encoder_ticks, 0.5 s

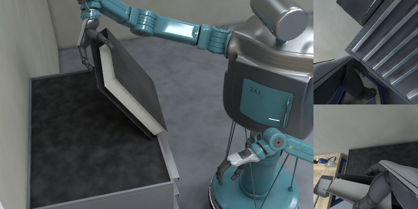R joints 122 65 -61 56 100 -106 83, 526 -466 1247, 26 87 -42, 49 -49 -72, 86, tips 10 -4 123, 21 97 126, 4 97 126. L joints 24 20 -51 125 -2 -61 24, 439 -10 822, 36 -18 -92, -72 56 -40, 47, tips 15 -16 124, 21 -78 126, 4 -78 125. Torso joints 244. Camera 1339 297 2011, -62 -42 -67, -54 84 -3
3434,2788,1349,2689,3184,846,2995,86,10,-4,123,21,97,126,4,97,126,2317,2277,1464,3475,2021,1349,2326,47,15,-16,124,21,-78,126,4,-78,125,244

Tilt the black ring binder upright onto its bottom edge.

3437,2804,1361,2739,3198,840,3039,86,15,-4,124,21,97,126,4,97,125,2317,2277,1465,3475,2021,1350,2327,48,15,-16,124,21,-78,126,4,-78,125,244
